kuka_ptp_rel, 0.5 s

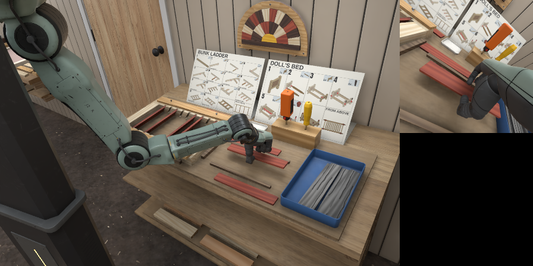R joints 54 13 83 26 -66 -42, 492 -402 875, 5 -1 -100, 96 -27 5, 20, tips 22 29 129, 24 82 131, 8 54 76, -13 51 68. Torso joints 770. Camera -413 -659 1642, 73 40 -56, 41 -91 -12

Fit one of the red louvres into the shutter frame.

PTP_REL {A1 -13.83, A2 -7.44, A3 16.68, A4 -24.04, A5 -0.88, A6 40.82}
GRIP(5.2)
